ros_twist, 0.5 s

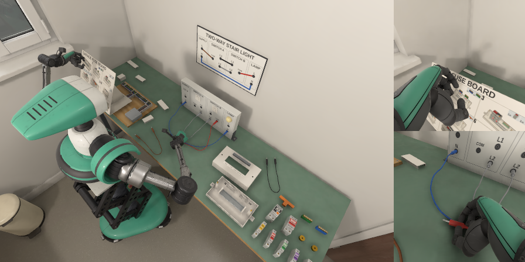R 437 -102 -2, -8 44 -90, 99 16 0, 1, tips 18 34 106, 19 56 109, 6 44 71, -10 40 63, -21 39 56. L 292 525 345, 57 -25 -78, -56 -81 -16, 13, tips 17 -27 106, 17 -67 107, 7 -43 74, -10 -40 66, -22 -39 60. Base. Camera -54 -719 1146, 45 39 -80, 68 -73 2

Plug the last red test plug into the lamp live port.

right_twist: {linear: {x: 0.000, y: -0.001, z: 0.061}, angular: {x: 0.00, y: 0.00, z: 0.00}}
right_gripper: {position: 0.000}
right_thumb: {thumb_x: 0.000, thumb_y: 0.000, thumb_z: 0.000}
right_index: {index_x: 0.000, index_y: 0.002, index_z: 0.002}
right_middle: {middle_x: 0.000, middle_y: 0.000, middle_z: -0.008}
right_ring: {ring_x: 0.000, ring_y: 0.002, ring_z: -0.007}
right_little: {little_x: -0.001, little_y: 0.001, little_z: -0.005}
left_twist: {linear: {x: 0.000, y: 0.000, z: 0.000}, angular: {x: 0.00, y: 0.00, z: 0.00}}
left_gripper: {position: 0.013}
left_thumb: {thumb_x: 0.000, thumb_y: 0.000, thumb_z: 0.000}
left_index: {index_x: 0.000, index_y: 0.000, index_z: 0.000}
left_middle: {middle_x: 0.000, middle_y: 0.000, middle_z: 0.000}
left_ring: {ring_x: 0.000, ring_y: 0.000, ring_z: 0.000}
left_little: {little_x: 0.000, little_y: 0.000, little_z: 0.000}
cmd_vel: {linear: {x: 0.000, y: 0.000}, angular: {z: 0.000}}
